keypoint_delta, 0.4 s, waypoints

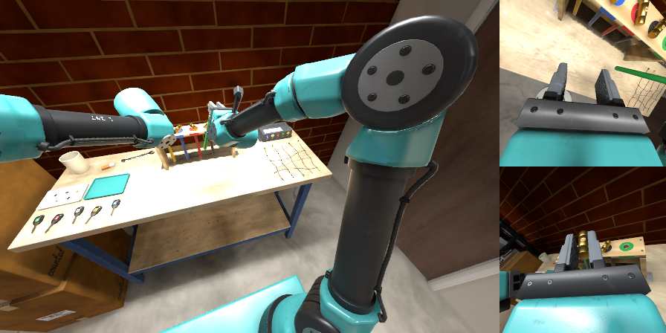R -131 270 603, -56 -10 82, 77 29 57, 19. L -308 341 503, -17 82 54, 83 -17 52, 48. Camera 626, 0 69 73, 100 0 0

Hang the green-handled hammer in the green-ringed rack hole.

R531433567499529500469508481 L490496494515495504498480535
